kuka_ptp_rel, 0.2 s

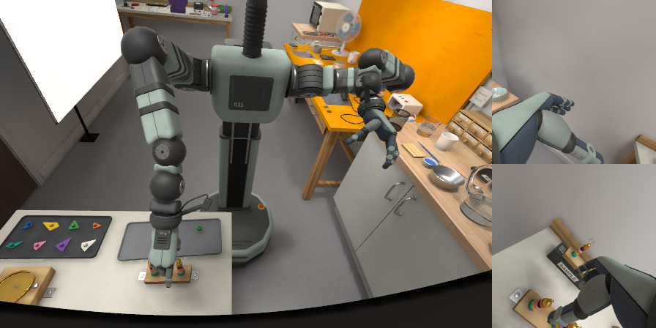R joints 126 11 18 88 21 -2 -7, 621 -202 126, -4 1 -100, 99 -10 -4, 50, tips 12 -3 105, 12 81 105, 5 37 62, -8 34 55. L joints 135 80 85 143 76 19 43, 457 260 351, 60 -61 -52, -68 -73 8, 81, tips 13 10 103, 18 -89 104, 3 -89 105, -11 -90 102. Torso joints 773. Base. Camera 861 -95 682, -72 11 -68, 7 99 9

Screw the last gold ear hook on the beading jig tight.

R: PTP_REL {A1 -0.65, A2 0.48, A3 -0.71, A4 -1.69, A5 -2.78, A6 -1.30, A7 -4.04}
R: GRIP(49.5)
L: PTP_REL {A1 0.09, A2 0.17, A3 0.07, A4 0.13, A5 0.07, A6 -0.11, A7 0.00}
